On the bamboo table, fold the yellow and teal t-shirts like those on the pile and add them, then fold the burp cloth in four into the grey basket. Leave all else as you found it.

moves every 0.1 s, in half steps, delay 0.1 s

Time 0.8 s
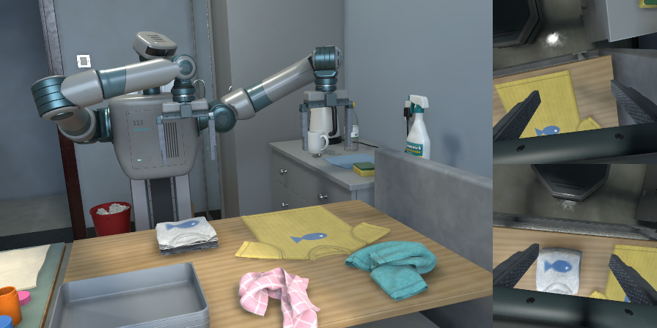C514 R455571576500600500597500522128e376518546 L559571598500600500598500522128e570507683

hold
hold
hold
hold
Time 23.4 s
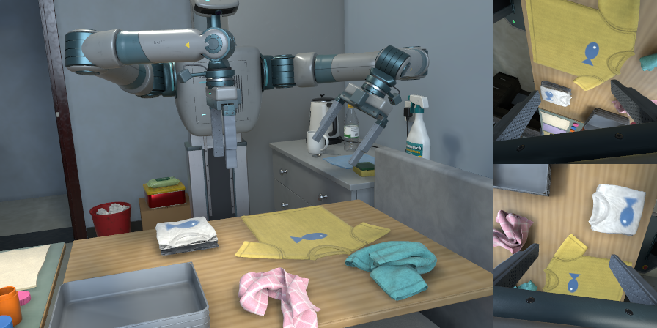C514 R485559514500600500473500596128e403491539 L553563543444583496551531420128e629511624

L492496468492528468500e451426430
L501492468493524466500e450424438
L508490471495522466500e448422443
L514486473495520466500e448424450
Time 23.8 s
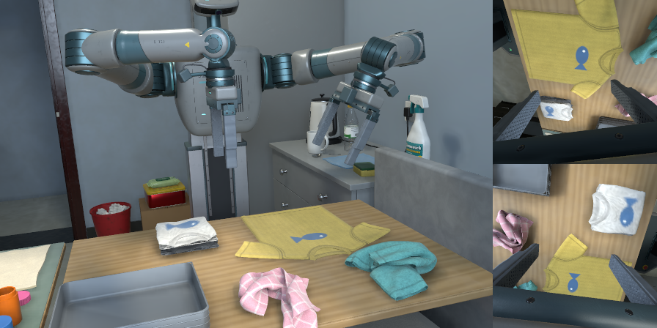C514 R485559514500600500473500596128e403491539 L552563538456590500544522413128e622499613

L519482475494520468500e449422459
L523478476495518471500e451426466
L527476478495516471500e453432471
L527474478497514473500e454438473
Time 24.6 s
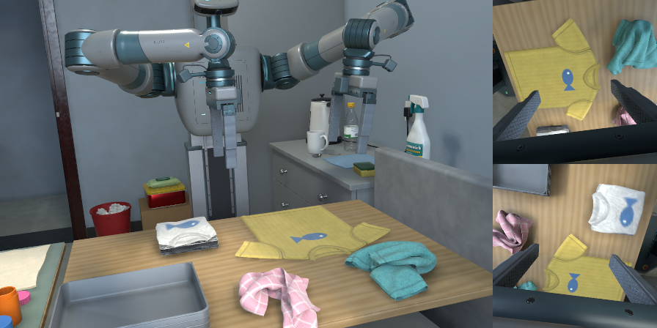C514 R485559514500600500473500596128e403491539 L560557529488599502531505405128e608477603

L520476490497506484500e472466490
L518480491498504487500e474472491
L515482495498504489500
L510486497499502491500
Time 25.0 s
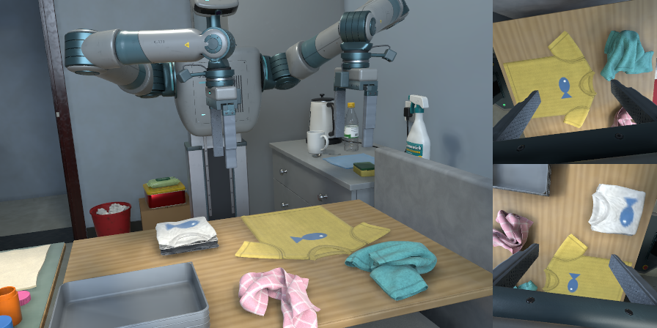C514 R485559514500600500473500596128e403491539 L563553527497600501528501404128e604470602

L505490498
hold
L502496501
hold
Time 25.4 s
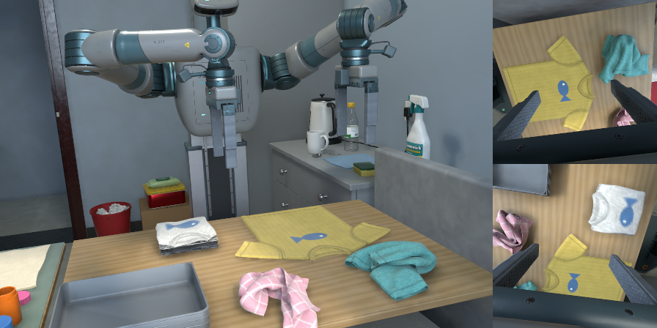C514 R485559514500600500473500596128e403491539 L564552527500600500527500404128e602468602

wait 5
L496496505
hold
hold
hold
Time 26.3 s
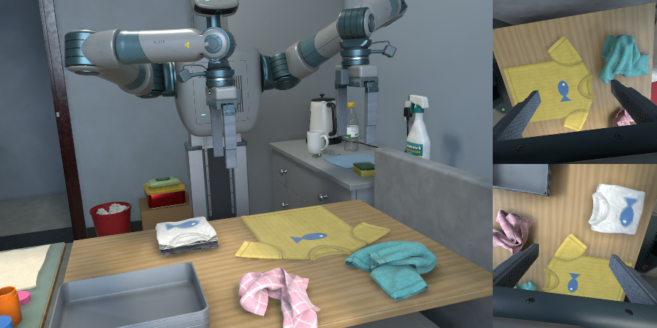C514 R485559514500600500473500596128e403491539 L564552527500600500527500404128e602468602

hold
R515510501500500500493 L499512502500500500493
R534522499500500500479 L502528501500500500479
R561542496 L506554500e502526484
R579558494500500500484 L509576499500502500463e509544482
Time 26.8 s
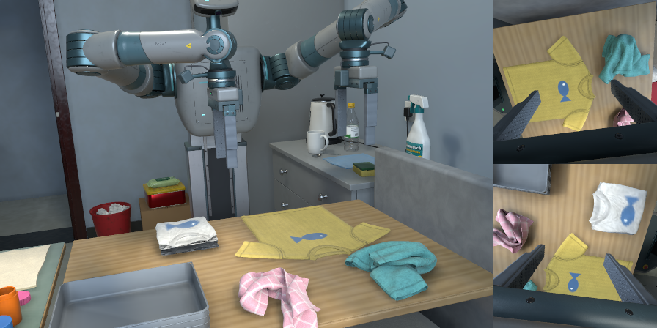C514 R487560514500600500473500596107e405492538 L564553527500600500527500404128e603469602

R589570493 L509592499e510554478
R591580494498500499484 L508600501498500499460
R586586492 L506604500499500497460
R579592494499500497482 L506608500499500497468e511582474
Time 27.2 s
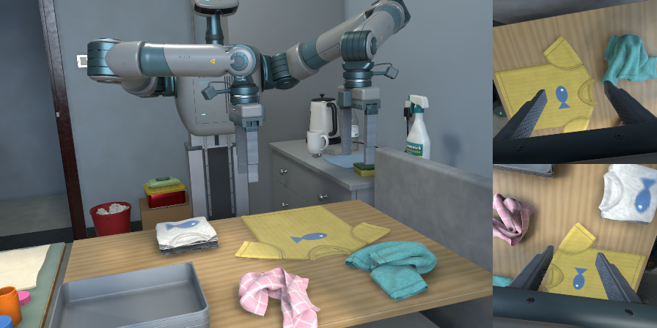C514 R500570513499600501473499596075e419498537 L566566526500600500527500404089e604476600

R568600494 L504614499
R559606495499500497483 L504618499500500500483
R546610497e557568505 L502622501
R532612499 L502622501
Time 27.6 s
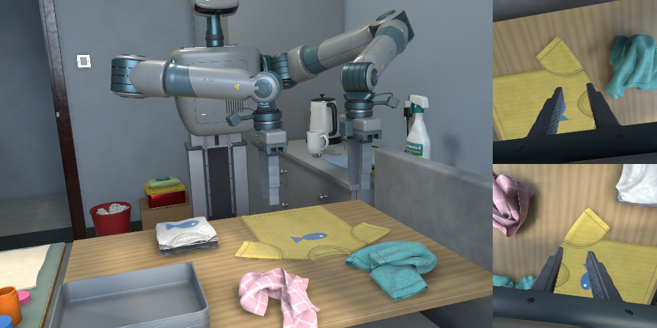C514 R512586512500600501473499596040e431508537 L567585526501600500527500404040e606488596

R517614500 L499622502e490574473
R506614502 L499618502e488570474
R499602502 L497602501
R499582502498500499497 L497582503498500499497
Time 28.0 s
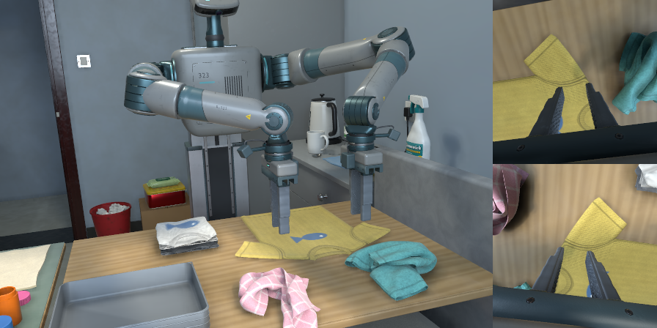C514 R516605511500600501473499596040e437519538 L568604526500600501527501404040e605499592

R497550501 L497550503e495544490
Le499532496
L499506502
hold
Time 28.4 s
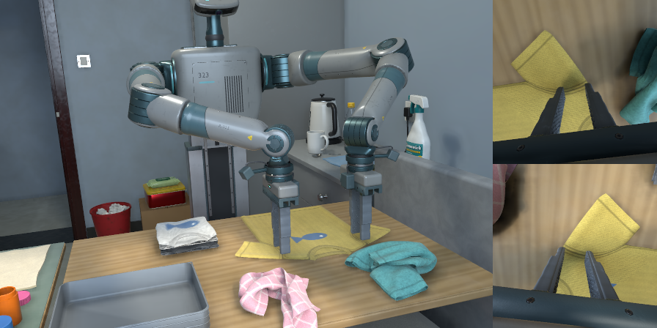C514 R517615511500600500473500596037e439525539 L568615526500600500527500404037e605506591

hold
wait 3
R499498502
R499500502 L497500501
R499504502 L497504501
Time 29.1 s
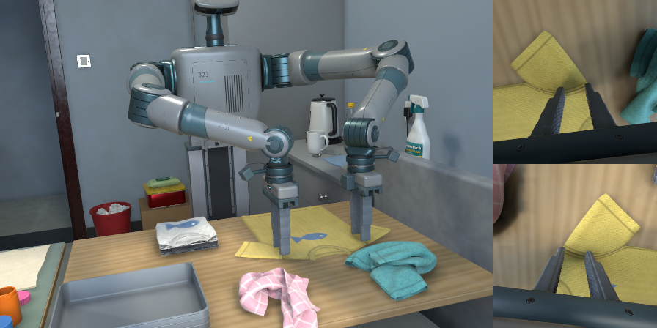C514 R516616511500600500473500596037e438525539 L568615526500600500527500404037e605507591

L497506501
R497504503 L497506501
R497504501 L497506501
R497504501 L499506504
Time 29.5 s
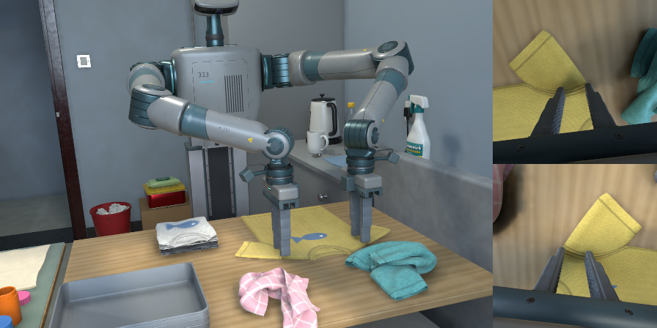C514 R517616511500600500473500596037e439526539 L568617526500600500527500404037e605507591

R497504501 L499506504
R497504501 L499506502
R497506501 L497506501
L497504501
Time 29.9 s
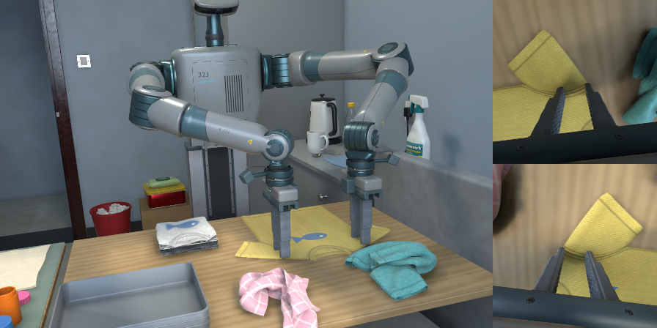C514 R516618511500600500473500596037e439527539 L568618526500600500527500404037e605508591

L497502501
R499500504
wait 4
R497500501 L497502501
R497502501
R497504501 L497504501
hold
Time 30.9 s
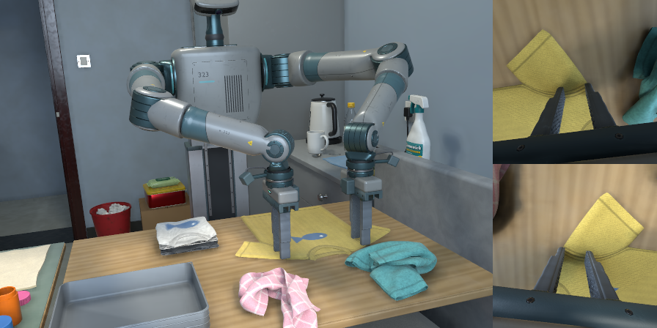C514 R516618511500600500473500596037e439527539 L568618526500600500527500404037e605509591

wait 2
R497504501
R497504501500500500495 L499502502500500500495
hold
L499504502
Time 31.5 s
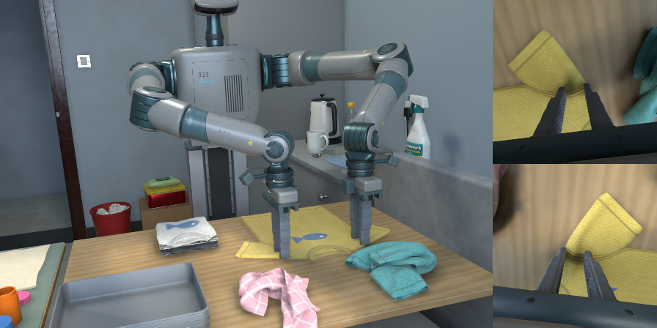C514 R516618511500600500473500596032e439527539 L568618526500600500527500404033e605509591

hold
R497504501500500500495 L499504502498500499495
hold
R498504499500500500495 L499504502500500500495
hold
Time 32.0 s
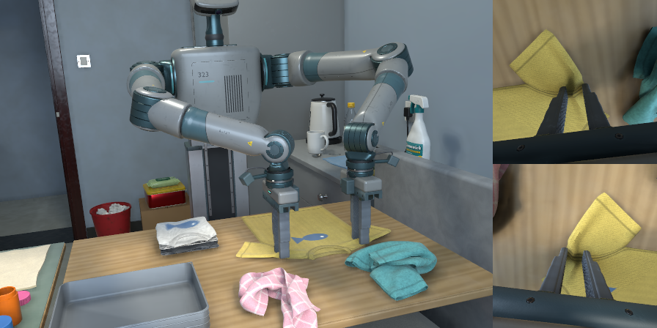C514 R516618511500600500473500596027e439528539 L568618526500600500527500404027e605509591

R497504501498500499495 L500502500500500500495
hold
R497504501498500499495 L499504502500500500495
hold
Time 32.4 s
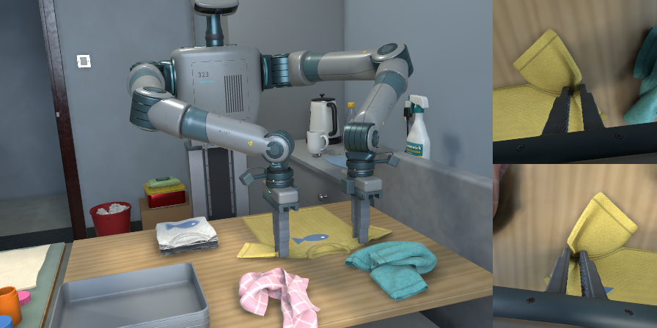C514 R517618511500600500473500596018e439528539 L568618526500600500527500404018e605509591

R497504501500500500496 L499504502501500498496
hold
R497504501500500500497 L499504502499500497497
hold
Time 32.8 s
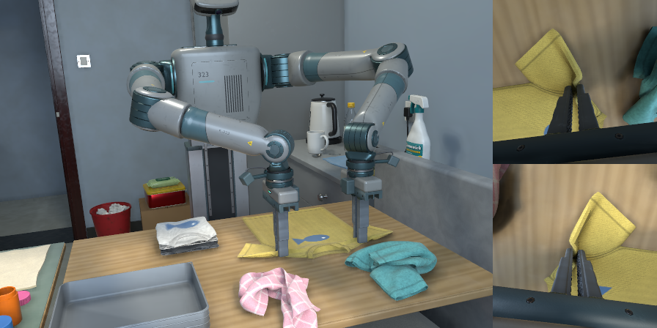C514 R517618511500600500473500596009e439528539 L568618526500600500527500404009e605509591

L499504502500500500500
hold
hold
hold
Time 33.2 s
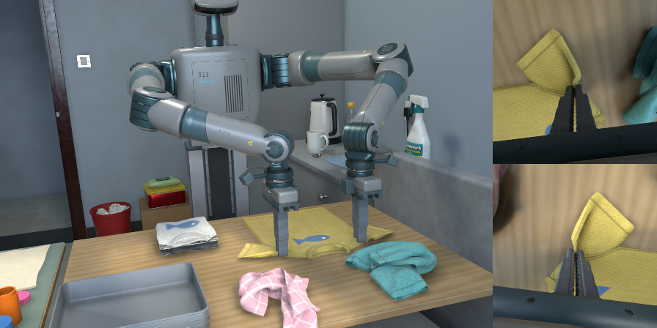C514 R517618511500600500473500596004e439528539 L568618526500600500527500404005e605509591

hold
hold
hold
hold
hold
L499502502
hold
L499504502
hold
hold
hold
hold
R497506501
hold
R497504501
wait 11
R497506501
hold
R497504501
hold
hold
hold
hold
hold
hold
hold
hold
R497506501
hold
R497504501
hold
hold
hold
hold
hold
hold
hold
R497506501
hold
hold
R497488501 L499486502
R497468501 L500466500
R498436499 L498434499
R496408499 L498408499
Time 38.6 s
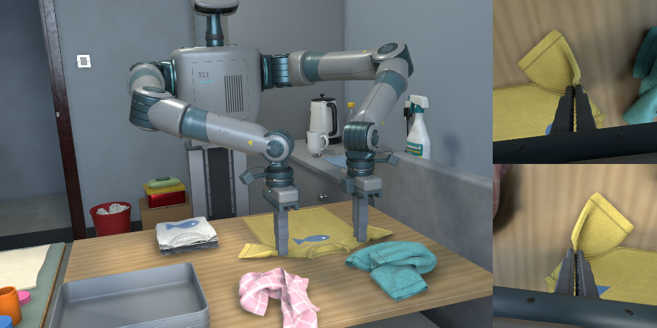C514 R517617511500600500473500596004e439527539 L568617526500600500527500404005e605508591

R496390499 L497392501e506446513
R498386499 L498386499e502442511
R499386496 L499386496e499442510
R501386492e506436500 L501386492e497444509
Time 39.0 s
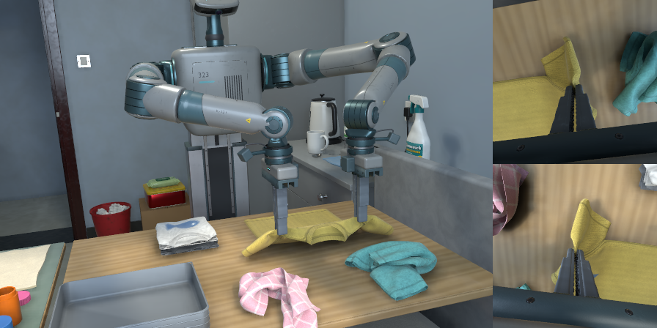C514 R517602511500600500473501596004e437518538 L568602526500600500527500404005e607500594

R501386490e509436503 L502386488e494448506
R502386488e513438505 L503386486e492452506
R503386486e516442508 L501386485e487452502
R503388484e518444509 L502386484e485456501
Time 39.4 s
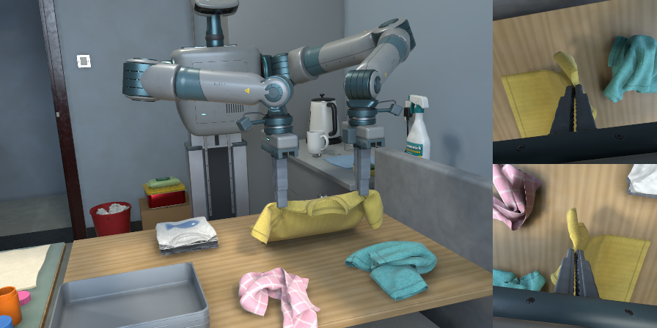C514 R517584509500600500473500596004e437508538 L568584524500600500527500404005e607491596

R502388482e522446510 L502386482e481454500
R502388482e525446513 L502388482e480456497
R503388480e531448515 L503388480e476458496
R504388478e536448519 L504388478e473460493
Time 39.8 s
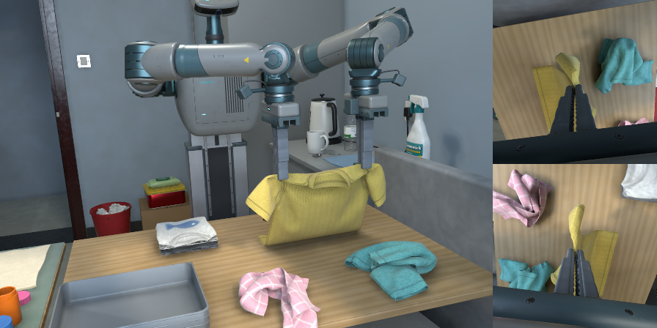C514 R518567506500600500473500596004e439498539 L569566521500600500527500404005e605483597

R504390476e543450522 L505388474e468462489
R507392475 L506392472e465464485
R504408476 L506406477e467472484
R505426480 L504426482e471478486
